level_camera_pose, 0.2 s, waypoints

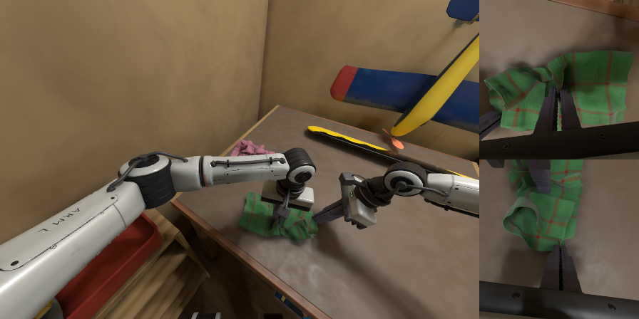R 264 513 236, -35 93 9, 36 4 93, 2. L 126 516 238, 0 100 0, -97 0 26, 7. Base. Head 0 45. Camera 1310, 0 71 71, 100 0 0
R566628309465593509536504593002 L532629310500600500403500526007 B500500500 E500500

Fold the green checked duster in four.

R568628308467594509536504593000 L533629309500600500403500526024 E501500
